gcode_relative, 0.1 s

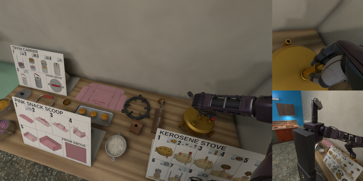R 425 -401 128, 0 1 -100, 14 -99 -1, 11, tips 12 27 104, 20 51 105, 5 50 105, -9 35 47, -18 34 43. Base. Camera 127 -10 758, 62 -5 -78, -8 -100 0

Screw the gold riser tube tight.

G91 G1 X0.0 Y0.0 Z0.0 A0.1 B-0.1 C-10.4 S0.0
M100 (thumb) 0.5 -1.1 0.6
M100 (middle) 0.0 0.8 0.9
